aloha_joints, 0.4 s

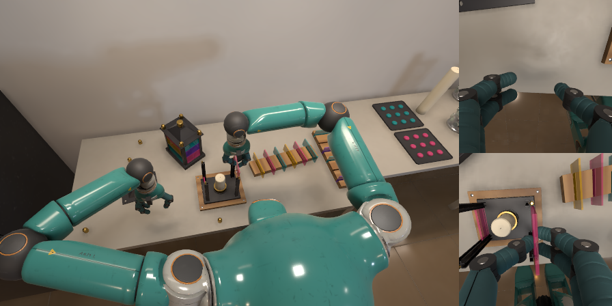R joints 100 33 -71 101 -89 97 3, 404 0 194, 9 -9 -99, -9 -99 8, 0, tips 0 -8 144, 12 8 146, -12 7 146. L joints 80 91 -77 129 -87 76 -39, 340 312 123, 0 1 -100, -9 -100 -1, 46, tips 0 32 145, 12 -31 147, -12 -31 147. Torso joints 483. Base. Camera -83 189 953, 57 -19 -80, -27 -96 3
[1.392, 1.591, -1.346, 2.250, -1.521, 1.327, -0.688, 0.36, 0.000, 0.032, 0.145, 0.012, -0.031, 0.147, -0.012, -0.031, 0.147, 1.745, 0.577, -1.240, 1.765, -1.553, 1.691, 0.059, 0.00, 0.000, -0.008, 0.144, 0.012, 0.008, 0.146, -0.012, 0.007, 0.146, 0.483, 0.000, 0.000, 0.000]

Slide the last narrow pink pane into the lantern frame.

[1.392, 1.592, -1.346, 2.251, -1.521, 1.327, -0.689, 0.36, 0.000, 0.033, 0.145, 0.012, -0.031, 0.147, -0.012, -0.031, 0.147, 1.724, 0.571, -1.234, 1.719, -1.518, 1.691, 0.015, 0.00, 0.000, 0.019, 0.127, 0.012, -0.015, 0.134, -0.012, -0.015, 0.134, 0.483, 0.000, 0.000, 0.000]
